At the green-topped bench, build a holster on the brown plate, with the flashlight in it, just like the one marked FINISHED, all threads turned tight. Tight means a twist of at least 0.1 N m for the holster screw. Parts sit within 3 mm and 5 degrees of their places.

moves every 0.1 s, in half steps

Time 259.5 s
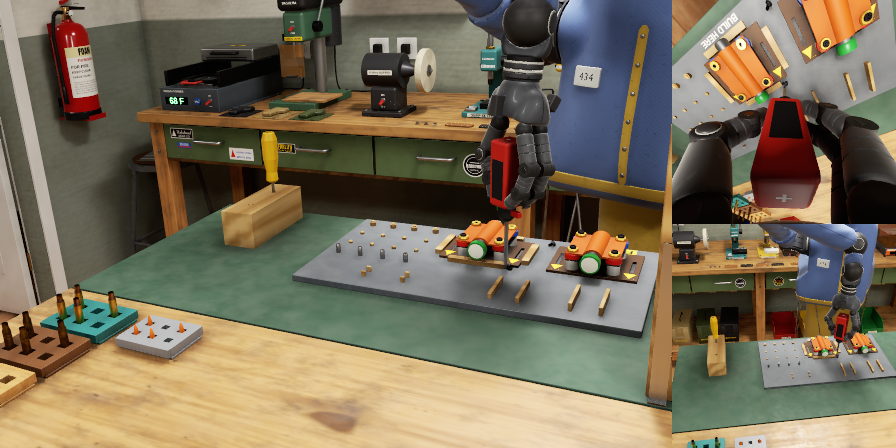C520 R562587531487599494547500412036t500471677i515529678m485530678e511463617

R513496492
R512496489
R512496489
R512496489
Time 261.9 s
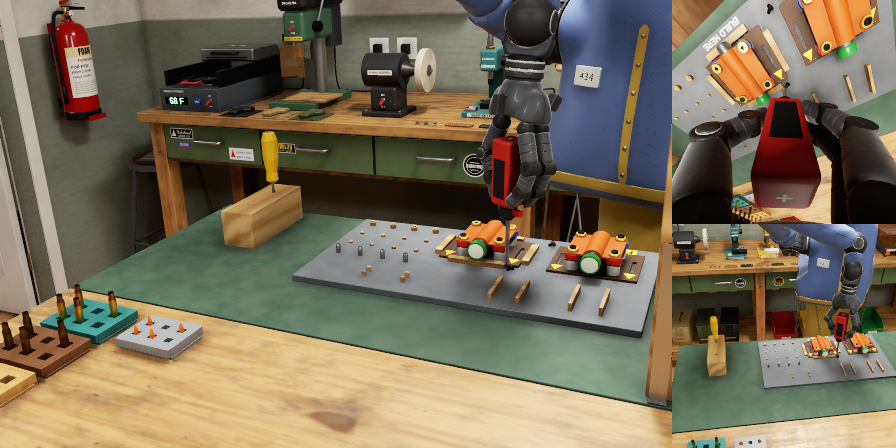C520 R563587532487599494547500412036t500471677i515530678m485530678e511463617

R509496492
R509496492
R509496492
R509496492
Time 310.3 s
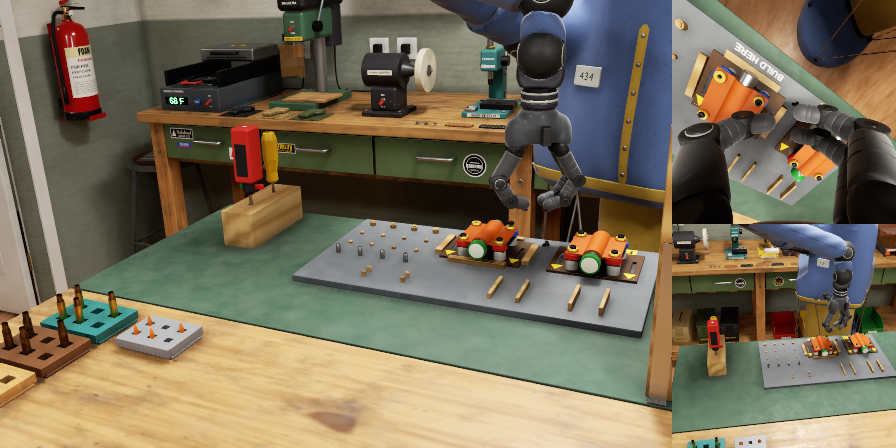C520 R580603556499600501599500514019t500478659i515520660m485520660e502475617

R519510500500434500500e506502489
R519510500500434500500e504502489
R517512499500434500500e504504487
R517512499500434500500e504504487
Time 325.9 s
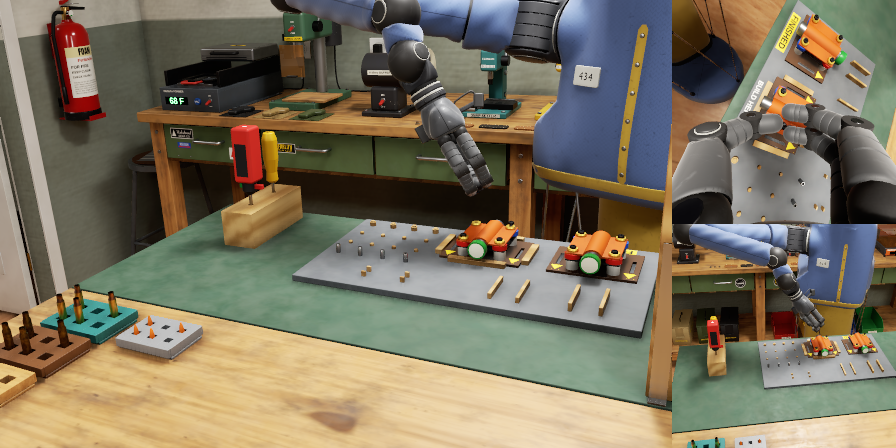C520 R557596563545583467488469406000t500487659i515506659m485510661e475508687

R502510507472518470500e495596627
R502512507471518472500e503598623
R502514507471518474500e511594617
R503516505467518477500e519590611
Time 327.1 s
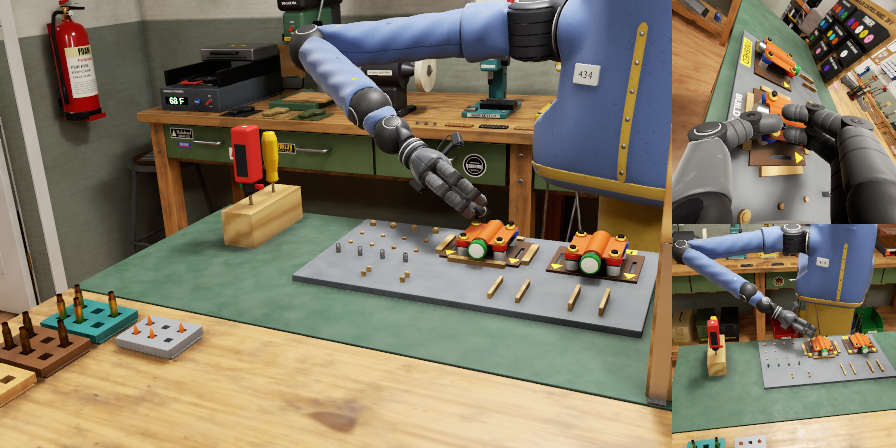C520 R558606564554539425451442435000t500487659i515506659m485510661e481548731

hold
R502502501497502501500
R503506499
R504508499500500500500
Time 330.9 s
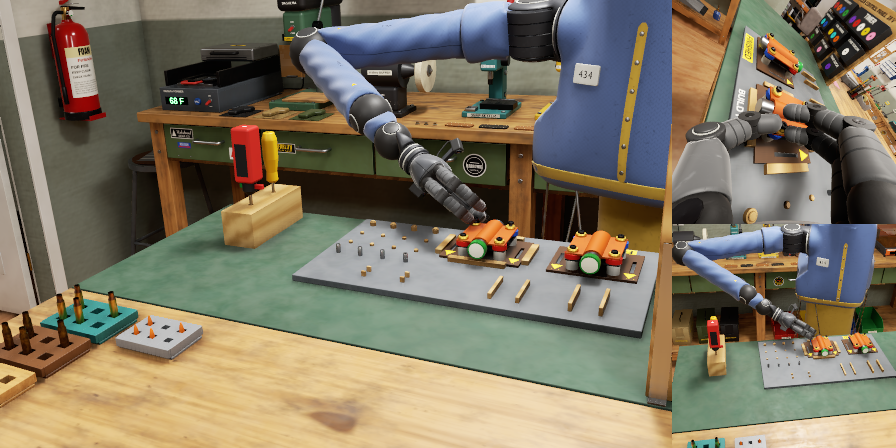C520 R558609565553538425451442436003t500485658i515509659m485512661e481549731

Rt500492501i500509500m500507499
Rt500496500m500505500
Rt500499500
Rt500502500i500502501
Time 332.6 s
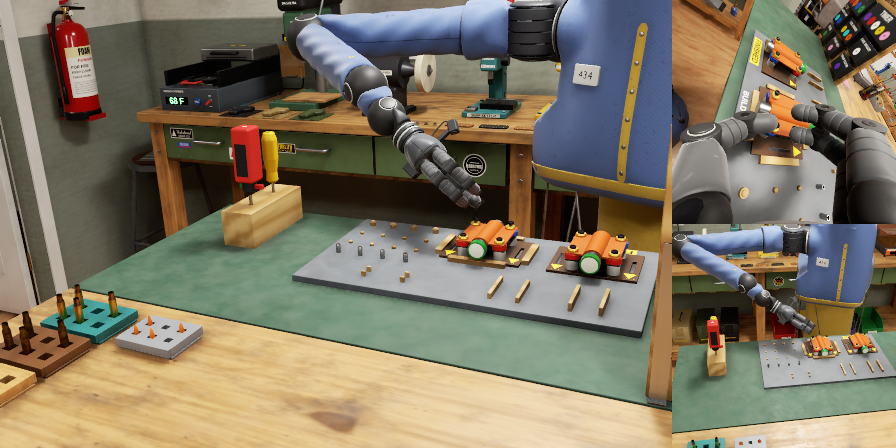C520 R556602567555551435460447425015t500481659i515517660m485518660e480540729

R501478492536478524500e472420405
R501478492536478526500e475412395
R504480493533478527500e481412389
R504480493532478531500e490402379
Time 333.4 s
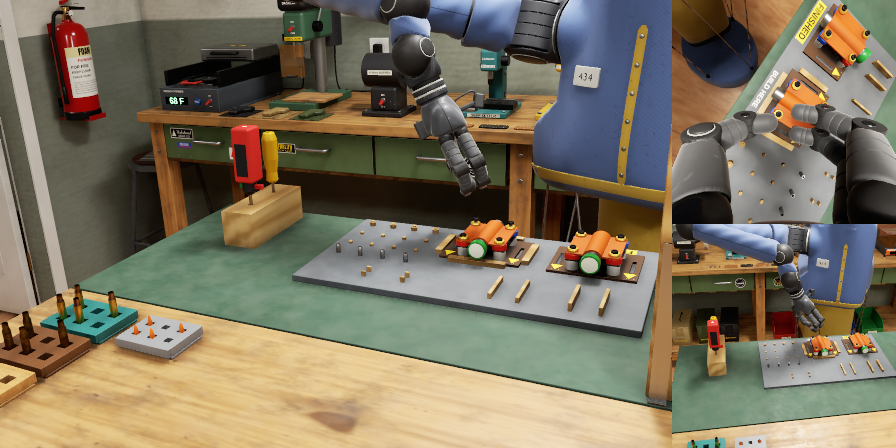C520 R555597566534592483507479402015t500481659i515517660m485518660e476501680

R506490494521478540500e538404376
R506490494518478542500e545408378
R506492494514478540500e554414383
R506494494513478540500
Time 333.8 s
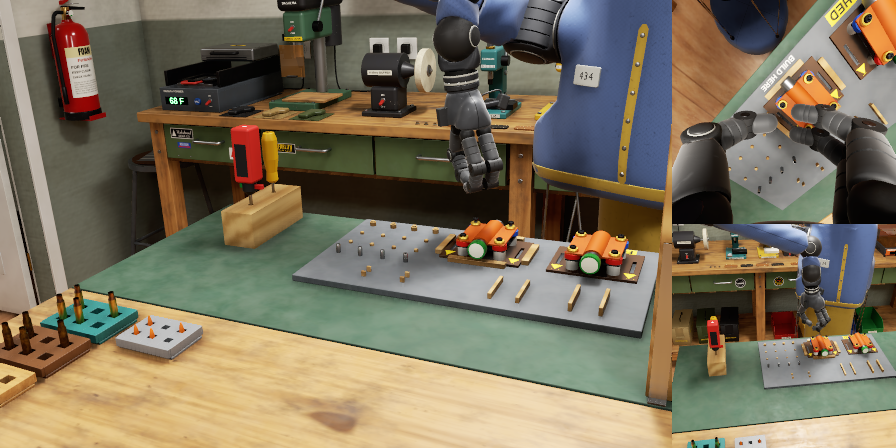C520 R555595565507600498526496404015t500481659i515517660m485518660e486481654

R506496495509486526500
hold
R500498500499500502500
hold
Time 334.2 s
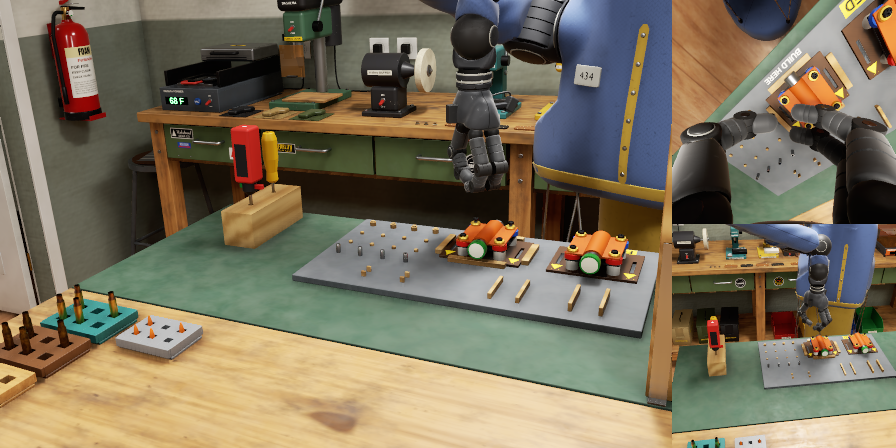C520 R554595565500600500530500405015t500481659i515517660m485518660e491475645

R504498499i500501500
Rt500492508i500509508m500508508
Rt500472518i500531519m500530519
Rt500445520i500549519m500549519
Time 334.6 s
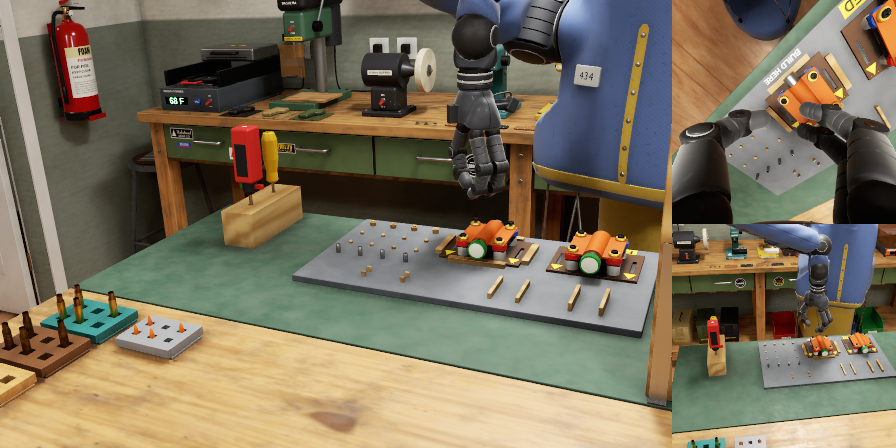C520 R555595565500600500530500405050t500464673i515536675m485536674e491475645

Rt500443511i500556510m500557510
Rt500456500i500539501
Rt500478496
Rt500490497i500512497m500512497
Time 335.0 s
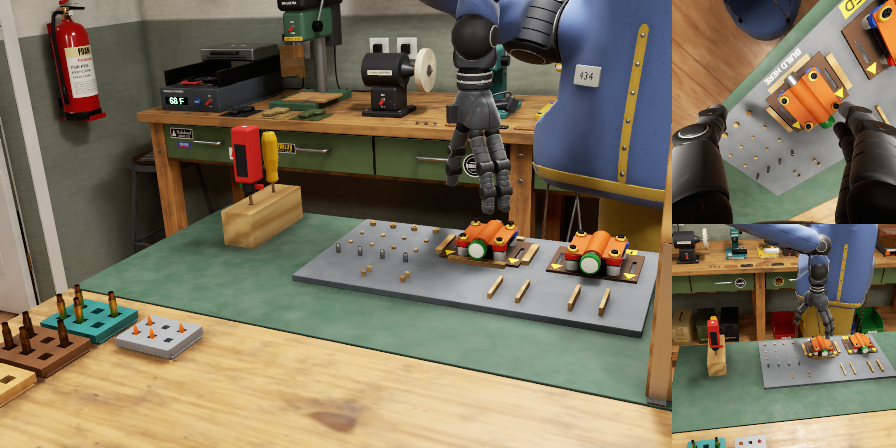C520 R554595565500600500530500405151t500411678i515584680m485584680e491475645

Rt500495498
R503494499t500503500i500499499m500499499
R500472500500496500500t500512500i500489500m500489500
R495446503499494502500m500488500
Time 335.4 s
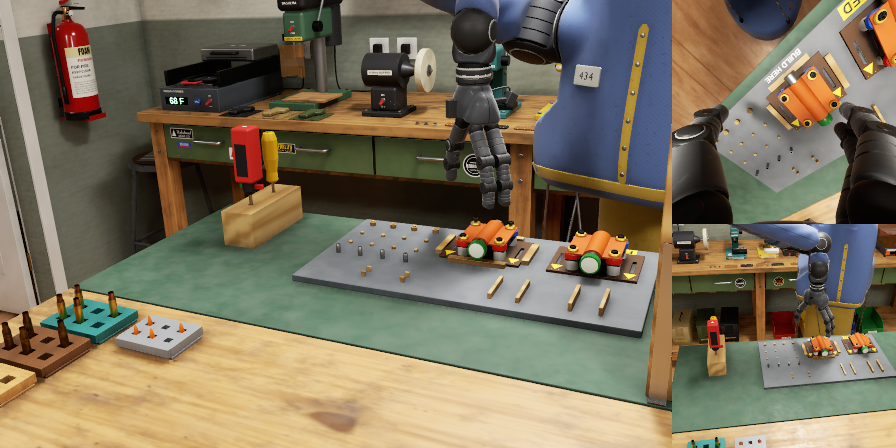C520 R554591565500600500532500405142t500417678i515581679m485581679e491474646

R483424507499490502500t500510499i500490499m500490499e513460546
R465412512499488502500t500507499i500490499m500490499e513456563
R446416517499486502500t500507500i500490500m500489500e508466574
R431426520501482504500t500506500i500488500m500488500e505472577
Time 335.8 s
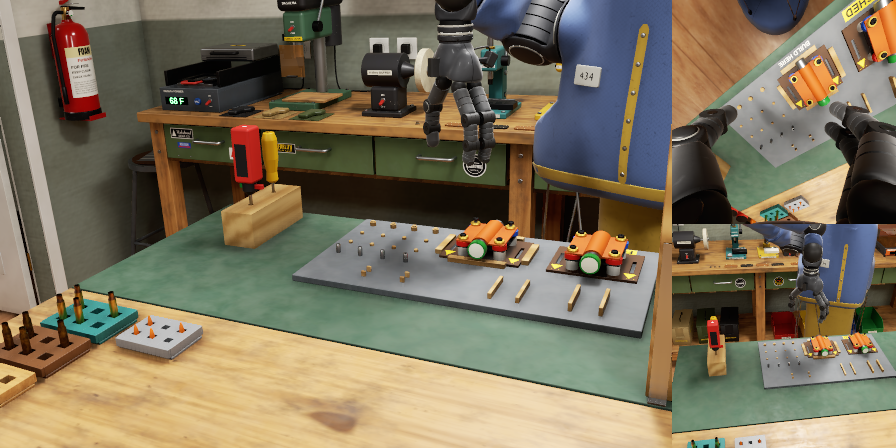C520 R544573568498600499541500409119t500426677i515569678m485568678e494465659

R419438523501480504500t500507500i500488500m500488500
R415448523499480504500t500507500i500489500m500488500e501488576
R410460526499480504500t500508500i500488500m500488500e519464578
R407466527498478506500t500508500i500488500m500488500e539444575
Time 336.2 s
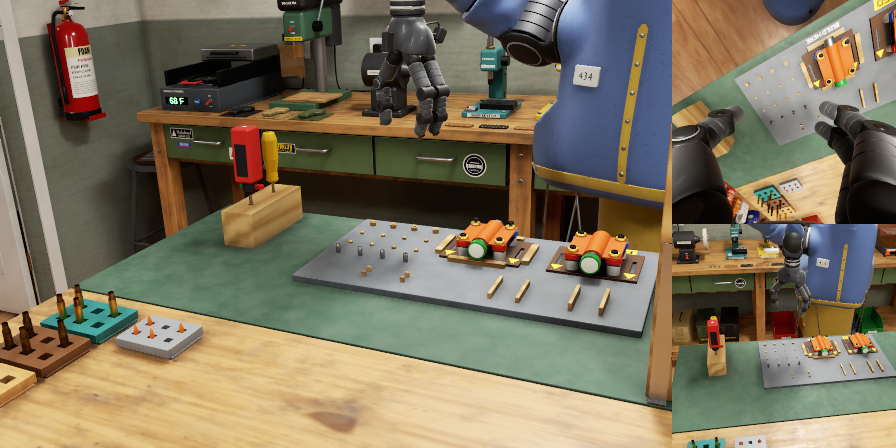C520 R524563573497600497555499417096t500435677i515554678m485553678e496459677

R407470529498476508500t500509500i500488500m500489500e528464570
R404474530498478506500t500509500i500495500m500495500e507496563
R402480530498478506500t500510500i500495500m500496500e495514555
R400486529498476506500t500509500e492518552
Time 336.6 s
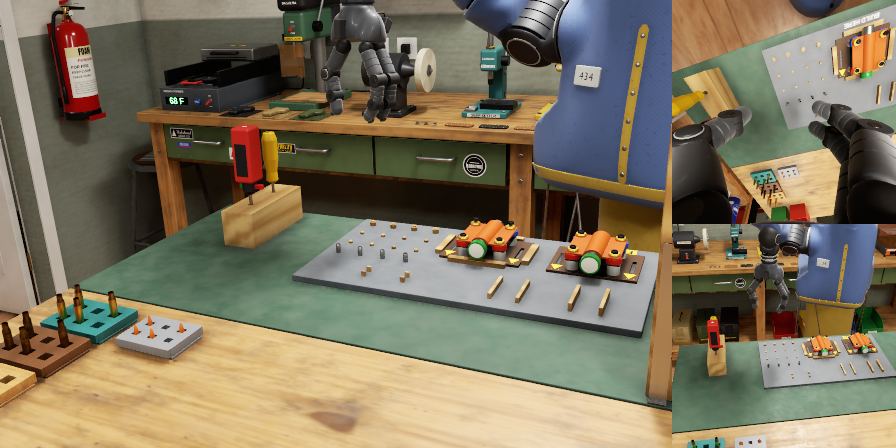C520 R502559580495600494570499428077t500446677i515546678m485546678e499456691

R403488528498478506500t500504500i500499500m500499500e491520548
R403490528498480506500t500502500i500497500m500496500e492520544
R402492530496480505500t500503500i500499500m500499500e494520540
R402494530496480505500t500505500
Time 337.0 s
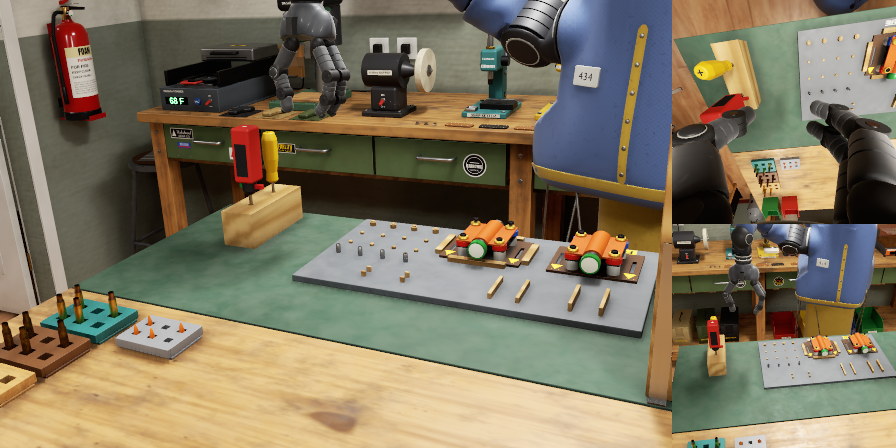C520 R479557586494599491580499441070t500451677i515544678m485543678e498459701

R400496529498480506500t500501500i500499500m500499500
R403498528499482504500t500503500i500498500m500498500
R410498526499486504500i500501500m500501500e493516515
R421500525499490504500i500501500e495510509
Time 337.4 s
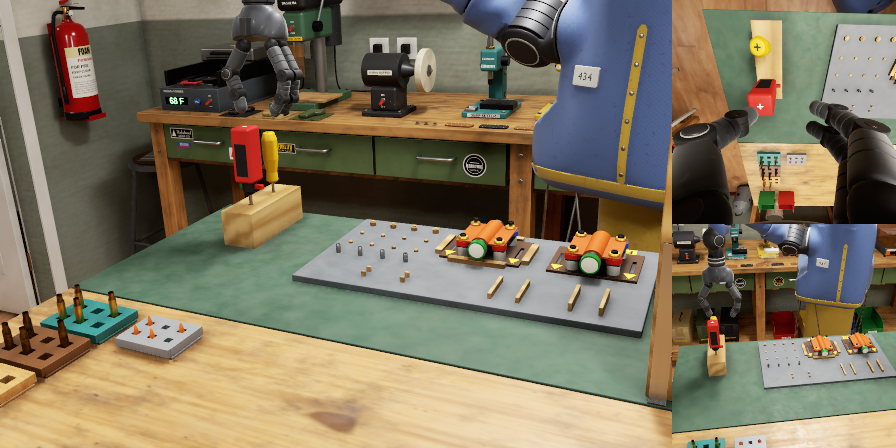C520 R458557592495599488588499452067t500454677i515543678m485543678e496463706

R442500517499494504500
R463504511499496504500
R484504505501498503500
hold
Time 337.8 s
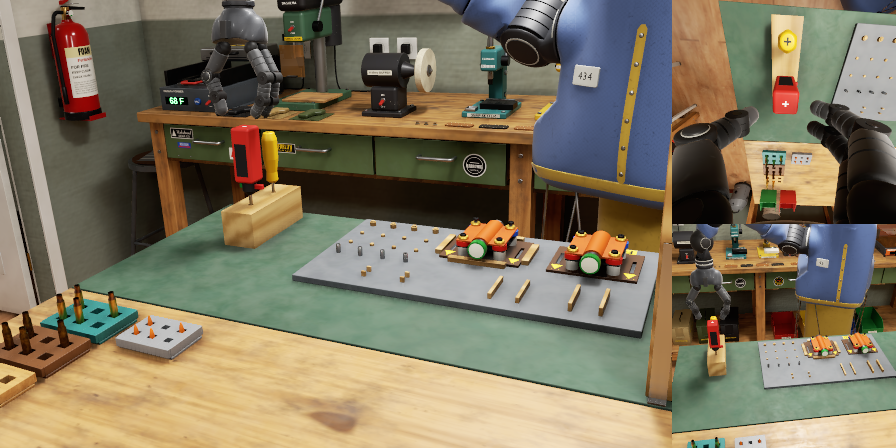C520 R450558595494599488589500454067t500454677i515544678m485544678e496465707

hold
hold
hold
hold
R504514501
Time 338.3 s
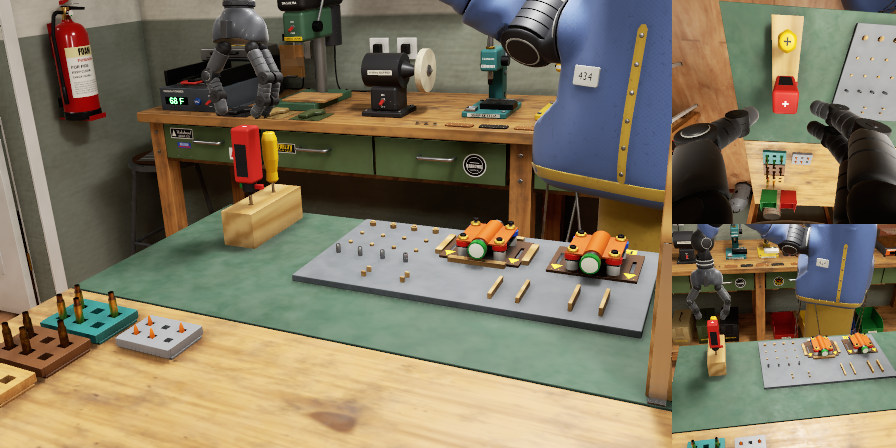C520 R450558595494599488589500454067t500454677i515544678m485544678e496465707

R504534501
R504552499
R504562499e482532503
R504568499e482532503
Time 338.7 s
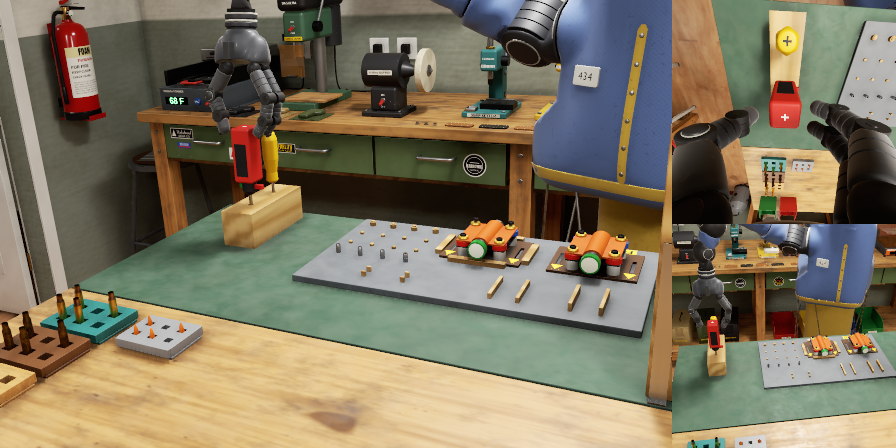C520 R450569595494599488589500454067t500454677i515544678m485544678e493470707

R504566499e480534502
R504566499e475546505
R504560499e470562509
R502548501
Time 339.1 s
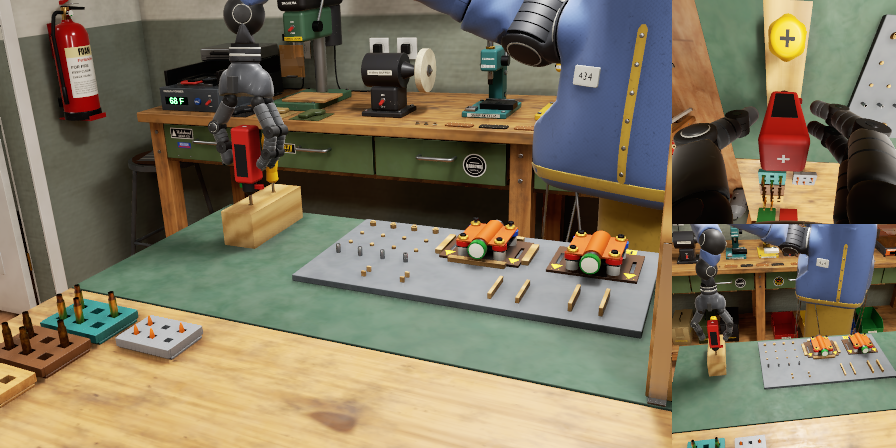C520 R451583595494599488589500454067t500454677i515544678m485544678e488479708

R502534501
R504516499
hold
hold
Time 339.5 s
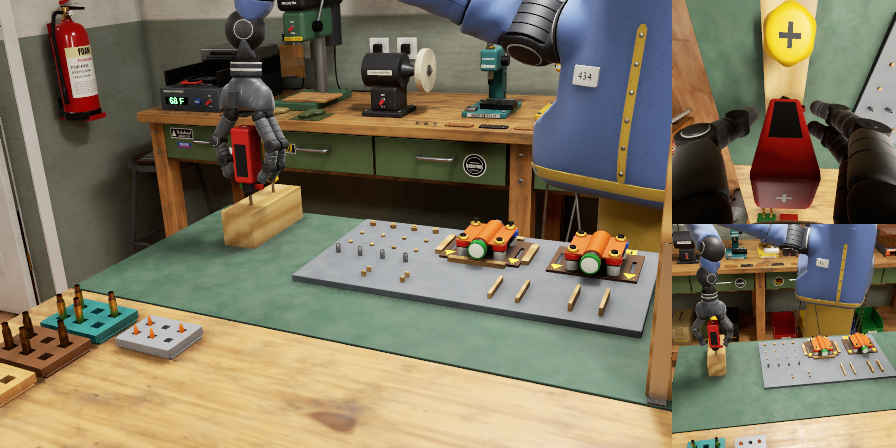C520 R450589595494599488589500454067t500454677i515544678m485544678e486482708

hold
Rt500505500i500496500m500496500
Ri500495500m500495500
Rt500505500i500495500m500495500
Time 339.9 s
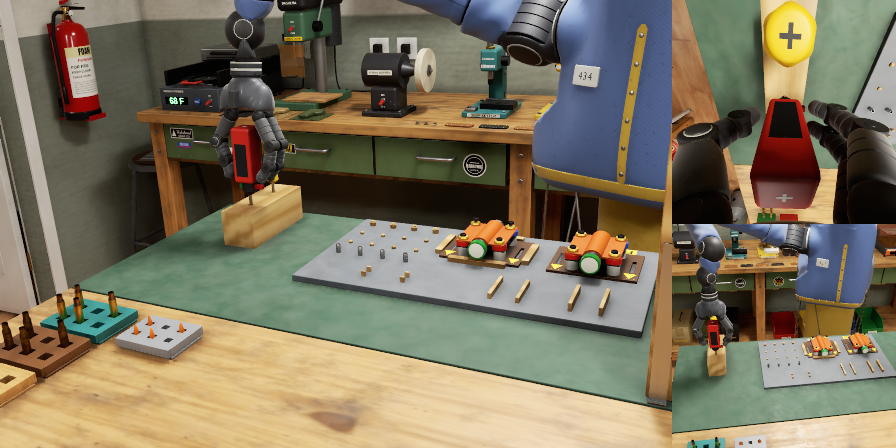C520 R450589595494599488589500454060t500458677i515540678m485541678e486482708

Rt500506500i500495500m500495500
Rt500506500i500495500m500495500
Rt500506500i500495500m500495500
Rt500506500i500495500m500495500
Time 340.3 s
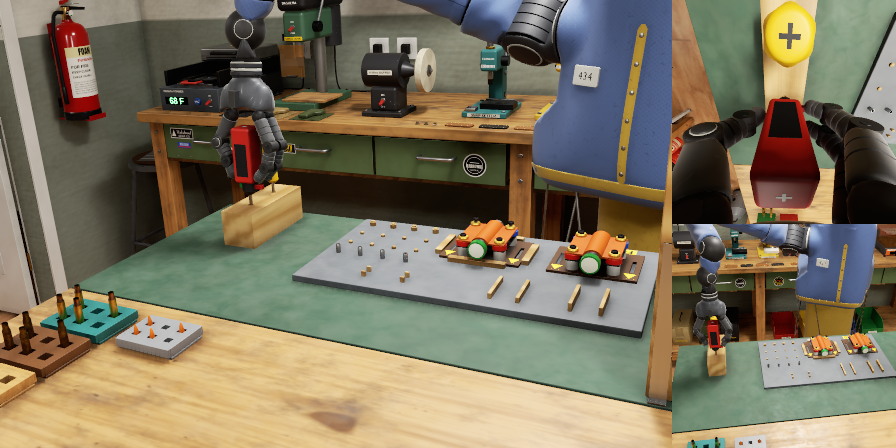C520 R451589595494599488589500454048t500465677i515535678m485535678e486482708

Rt500506500i500494500m500495500
Rt500506500i500494500m500495500
Rt500506500i500494500m500495500
Rt500502500i500499500m500499500
Rt500509497i500493498m500494498
Rt500517494i500487496m500488497
Rt500523491i500482494m500483495
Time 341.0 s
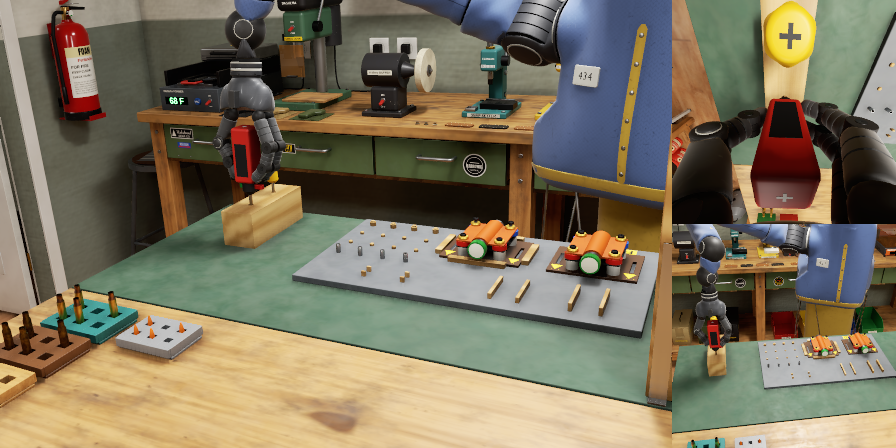C520 R450589595494599488589500454037t500471677i515530678m485531678e486482708

R504492501
R504472501t500522492i500482495m500483495
R503446499
R503416499
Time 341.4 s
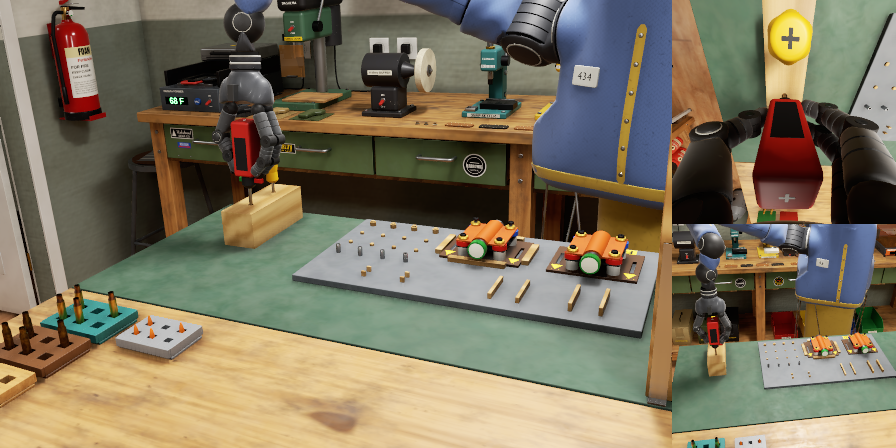C520 R450585595494599488589500454036t500472677i515530678m485530678e487481708

R511400499e520462502
R543420489e519464500
R581454477e511476493
R600478471e506484489
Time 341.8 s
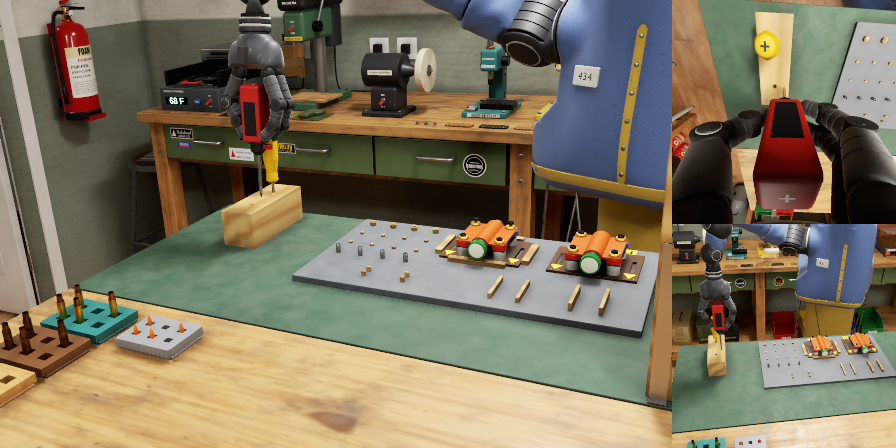C520 R457569593493599488589500454036t500471677i515530678m485530678e491473708

R606490469500498500500e504488487
R608496469e503490484
R610496470e502488480
R610496470e502486473
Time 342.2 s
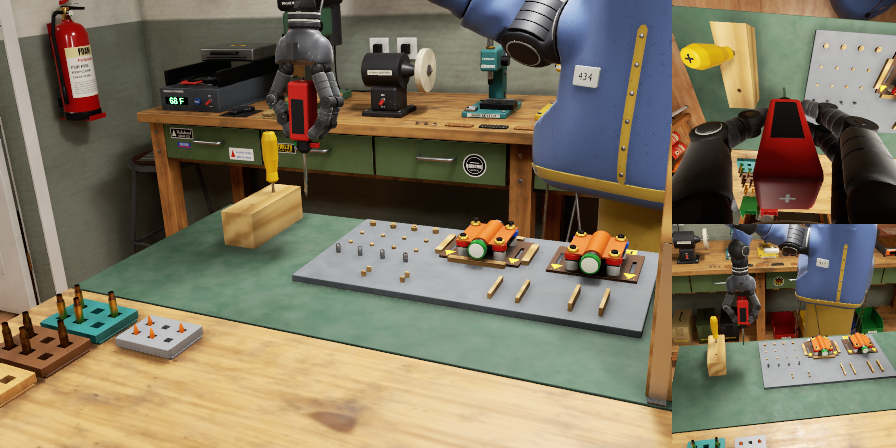C520 R482568586493599488589501454036t500472677i515530678m485530678e492469704

R610496470e501486469
R608496469e503486465
R608496469501500496500e505482459
R610496470e506482456
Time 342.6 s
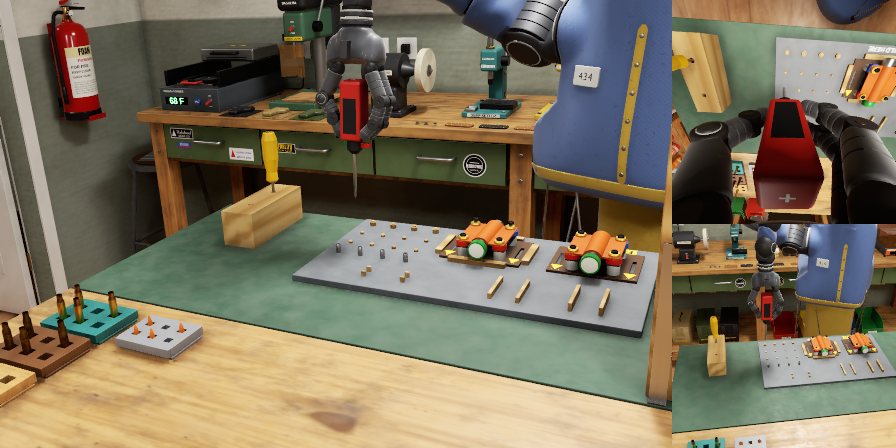C520 R506568580493599488589501454036t500472677i515530678m485530678e494464695

R610496470e507482452
R610496470e508480448
R611496468e510478442
R611498468e513478439
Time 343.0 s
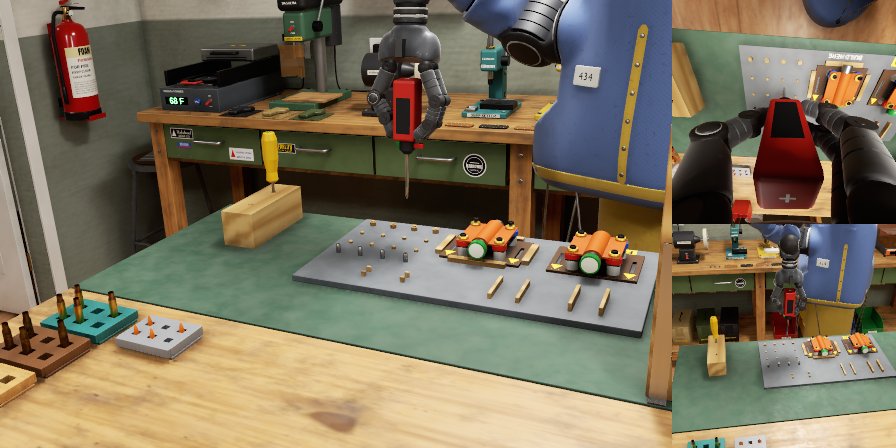C520 R529568574493599489589501454036t500472677i515530678m485530678e497457682

R608500469e514480435
R601506471e512486435
R591512477e511492438
R566522483e503504451
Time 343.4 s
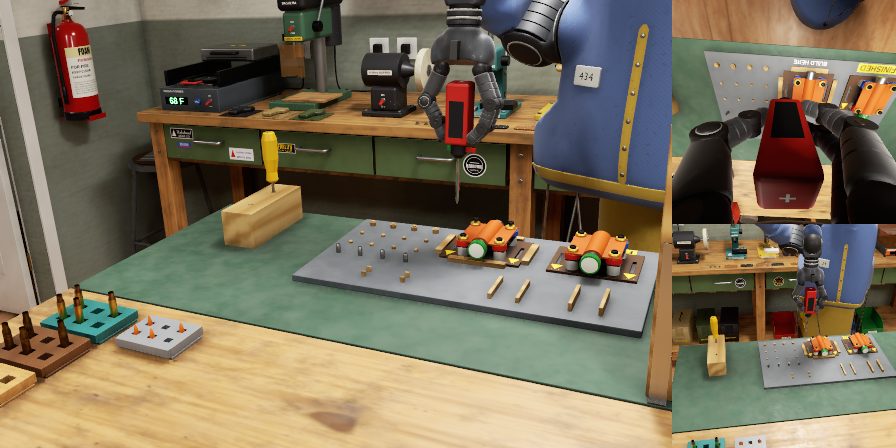C520 R548570568493599489589501454036t500472677i515530678m485530678e502452666

R539524489e493512468
R516514495e491512489
R507502498e493508502
Re494506506
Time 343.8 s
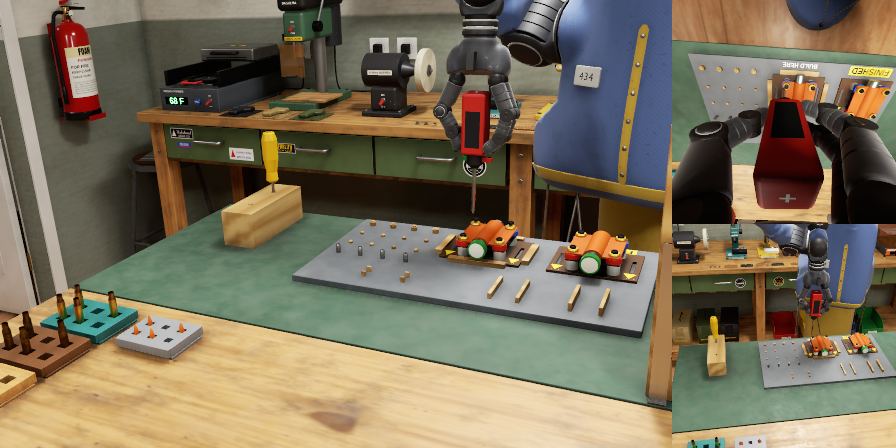C520 R555574566494599489589500454036t500472677i515530678m485530678e502453661

R504496499
hold
hold
R503498497499500497500
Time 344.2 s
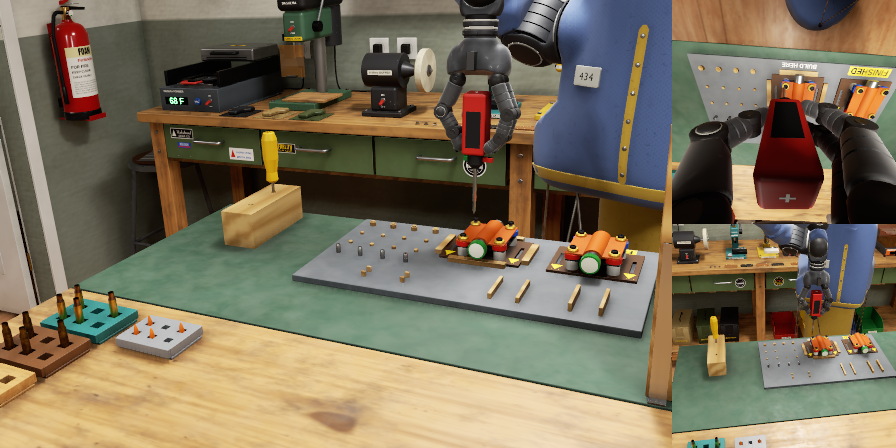C520 R555574566494599489589500454036t500472677i515530678m485530678e502453660

R502500494499500496500
hold
R503498497
hold
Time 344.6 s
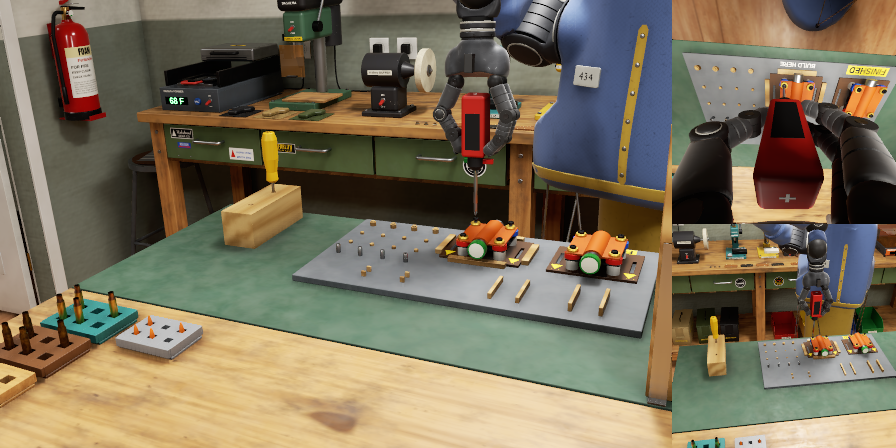C520 R555575565496599488589498454036t500472677i515530678m485530678e501455661

hold
R504496501
hold
hold
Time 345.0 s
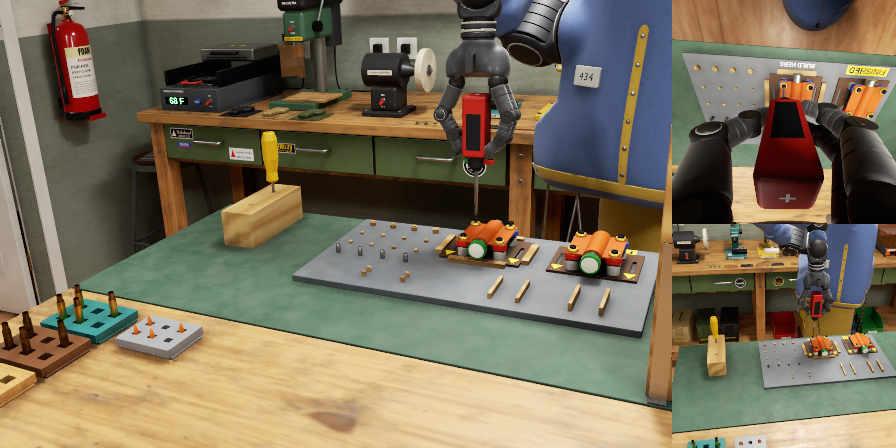C520 R555575565496599488589498454036t500472677i515530678m485530678e501455661

R504502501
R503508503
R504510501
R502508501
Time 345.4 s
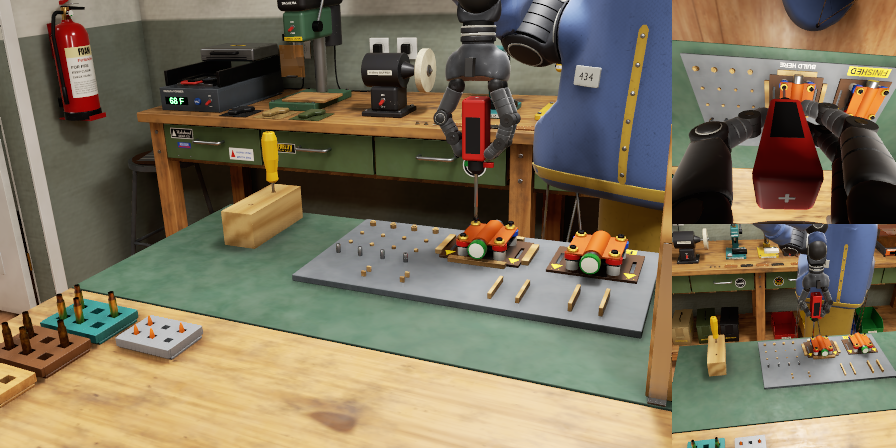C520 R555577566496599488589498454036t500472676i515530678m485530678e500456660

R502508501
hold
hold
hold
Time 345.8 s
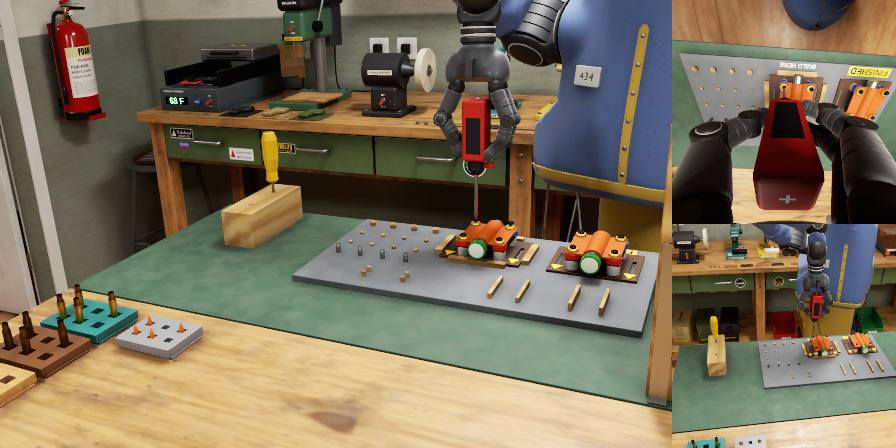C520 R555577566496599488589498454036t500472676i515530678m485530678e500456660

hold
hold
hold
hold
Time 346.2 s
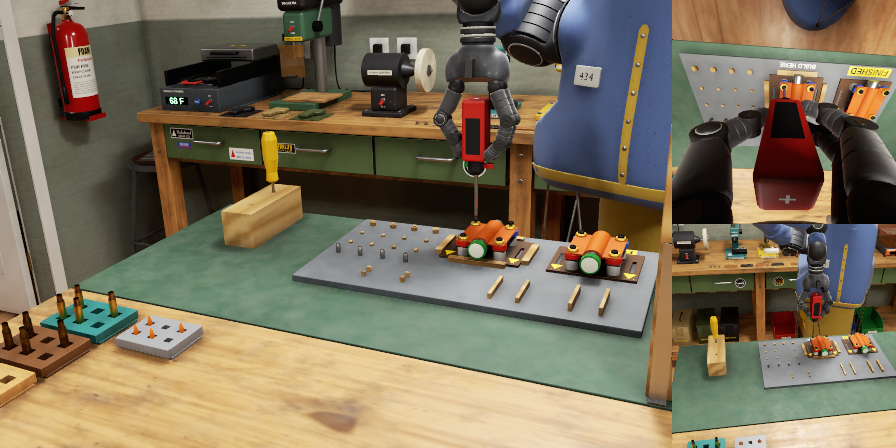C520 R555577566496599488589498454036t500472676i515530678m485530678e500456660

R503506499
hold
R504506501
hold
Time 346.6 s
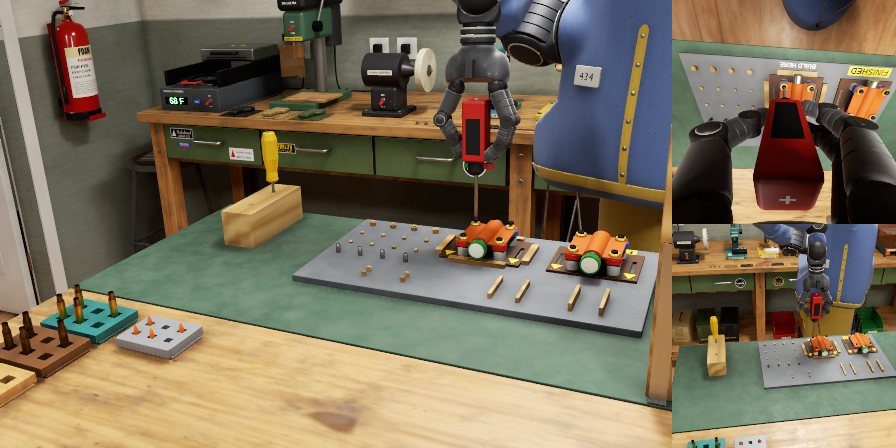C520 R555577566496599488589498454036t500472676i515530678m485530678e499456660

hold
Rt500521493i500481494m500482495
R503506499
hold
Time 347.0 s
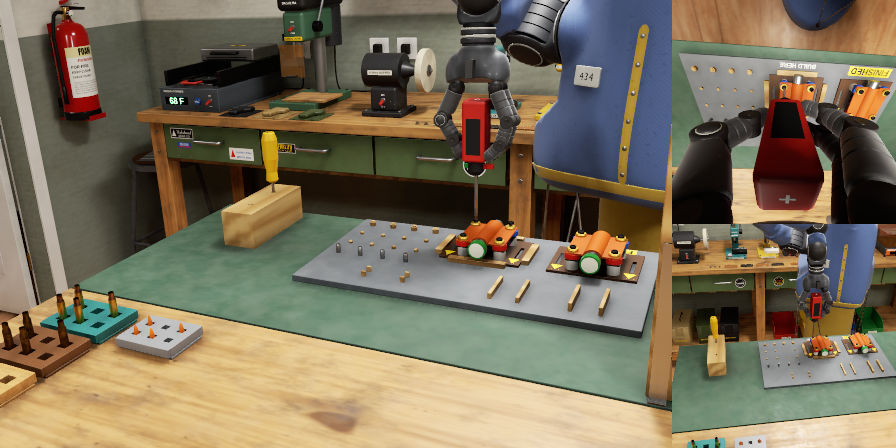C520 R555578566496599488589498454036t500472676i515530678m485530678e499456660

R502506501
hold
hold
hold
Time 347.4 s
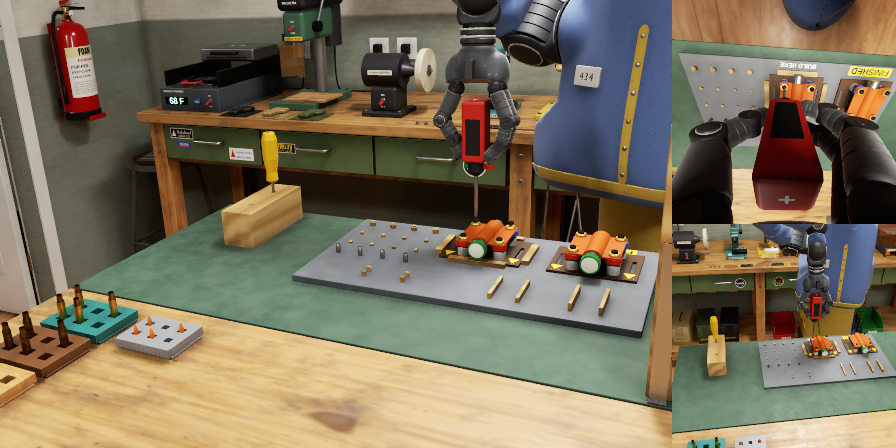C520 R555578566496599488589498454036t500472676i515530678m485530678e499457660

hold
R504506499
hold
R502506501
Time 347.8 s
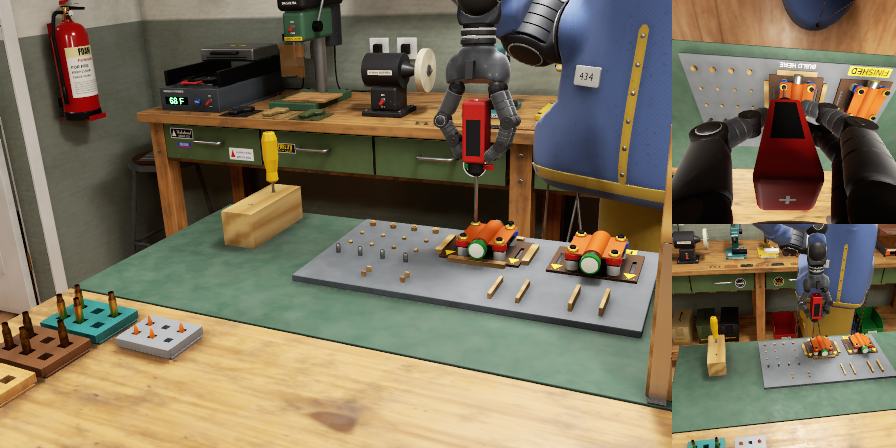C520 R555578566496599488589498454036t500472676i515530678m485530678e499457659

R502506501
hold
hold
hold
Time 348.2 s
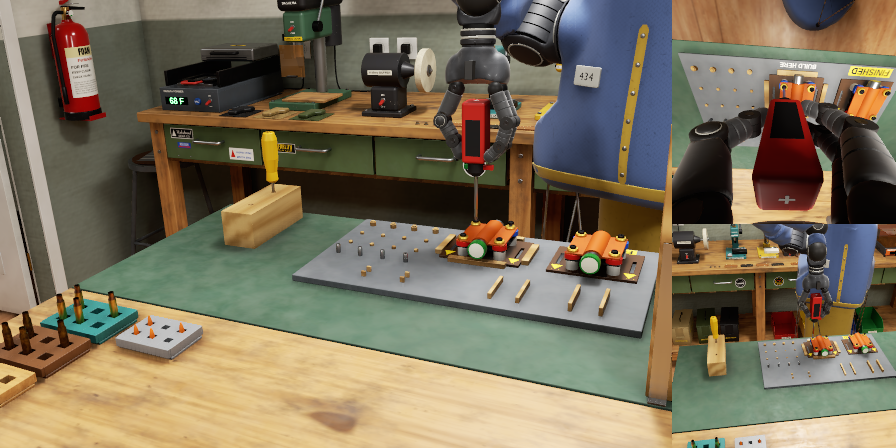C520 R555578566496599488589498454036t500472676i515530678m485530678e499457659

hold
R504506501
hold
R503506499
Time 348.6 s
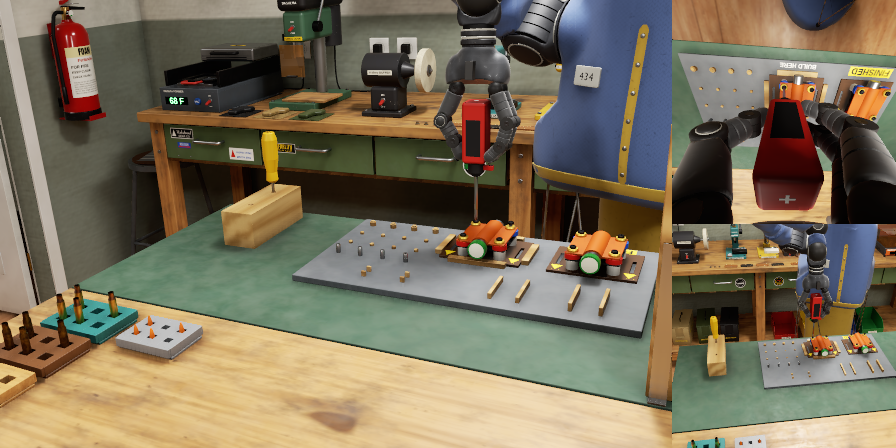C520 R555578566496599488589498454036t500472676i515530678m485530678e499457659

hold
R502506501
hold
hold
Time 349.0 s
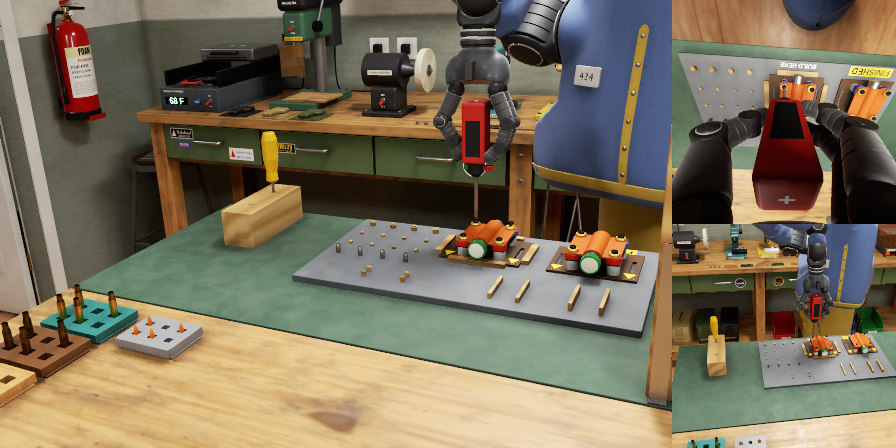C520 R555578566496599488589498455036t500472676i515529678m485530678e499457659

hold
hold
hold
hold
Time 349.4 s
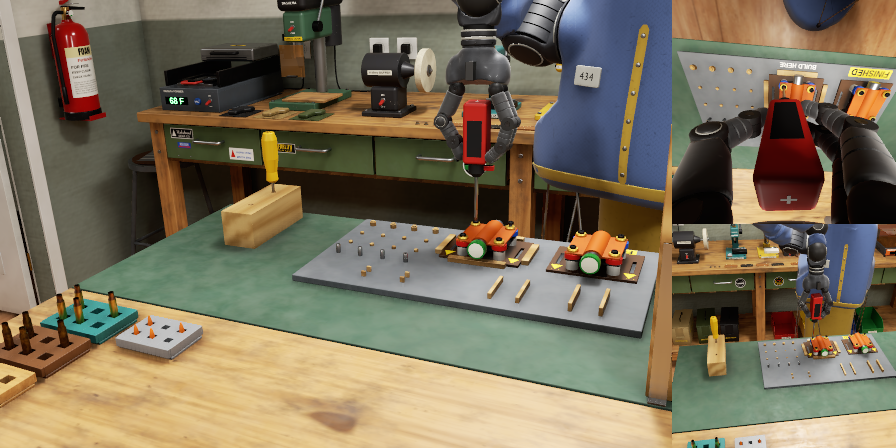C520 R556578566496599488590498456036t500472676i515529678m485531678e499457659

R502506501500504500500
hold
R502508501
hold
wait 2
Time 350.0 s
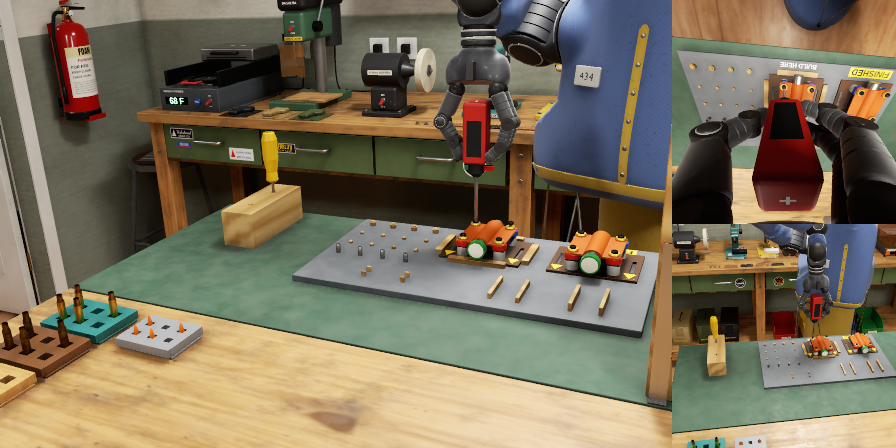C520 R555578566496599488590498456036t500472676i515529678m485531678e499457659

R501502503500498500500e496502507
R501498503498492499500e495502515
R501498503498490499500
R503494503500488500500
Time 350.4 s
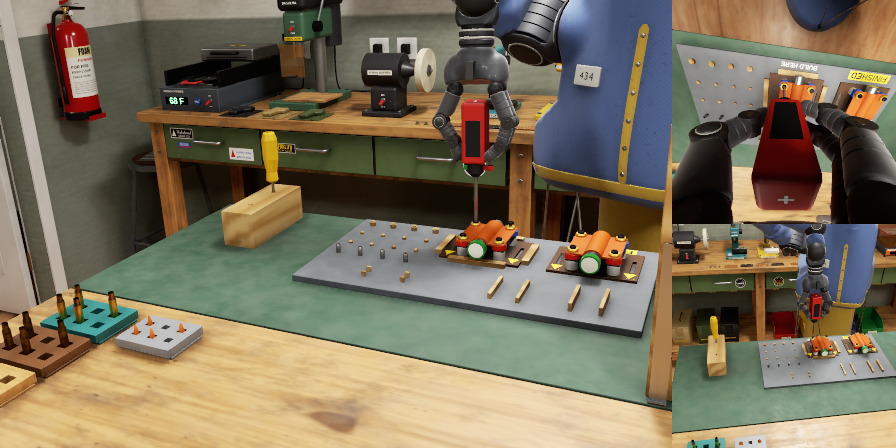C520 R555578566497599487592498461036t500471677i515529678m485530678e499457661

R504490501500490500500
R507484498
R515474492
R528468486
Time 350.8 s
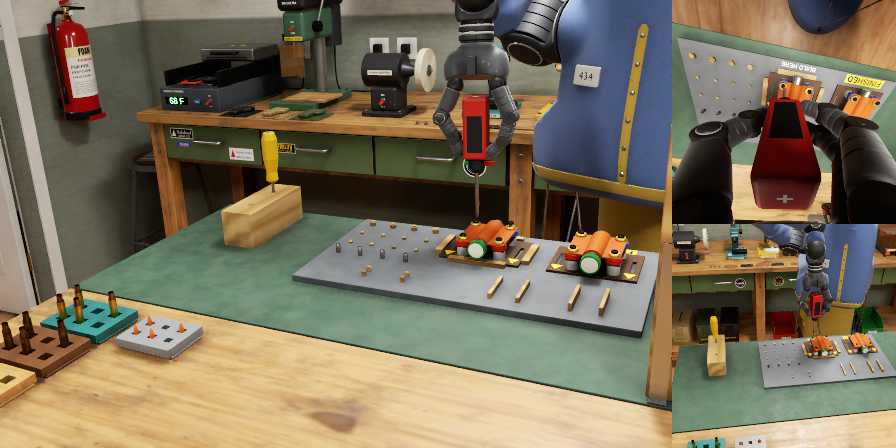C520 R556575565498599486594498466036t500471677i515529678m485530678e500456662

R550478474e522480463
R565490466e526482443
R556500470e519492447
R538506481e509502465
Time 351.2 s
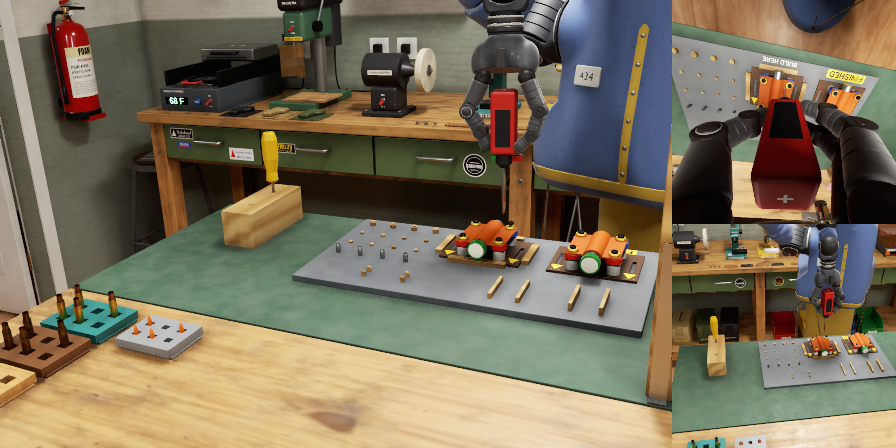C520 R567573559497599487594498466036t500471677i515529678m485530678e505451651

R519504493
hold
hold
hold
